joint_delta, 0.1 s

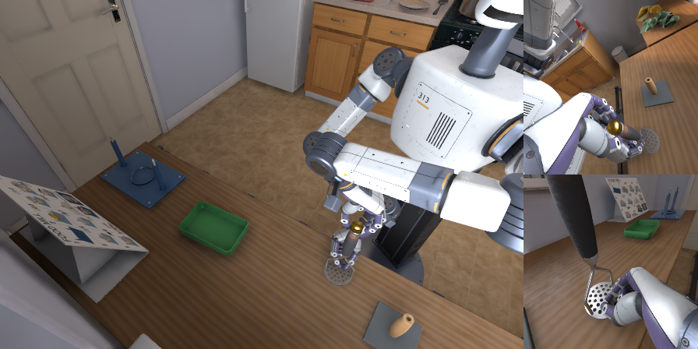R joints 37 9 -93 105 -17 -93 145, 421 112 14, 42 54 -73, 79 -61 0, 0, tips 20 36 123, 17 54 122, 6 44 72, -10 41 64, -22 39 58. L joints 109 21 -109 93 126 -110 -150, 441 119 255, 0 0 -100, 78 -62 0, 33, tips 15 -23 124, 23 -71 125, 6 -71 125, -10 -40 66, -21 -39 60. Torso joints 672. Base. Camera 829 372 854, -31 -61 -73, -89 45 0

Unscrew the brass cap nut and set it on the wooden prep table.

R498500498489505505500509t495494502i498509503m500500499r500500499l500500500 L499496502500488493485501t500500500r500500500l500500500 B500500500
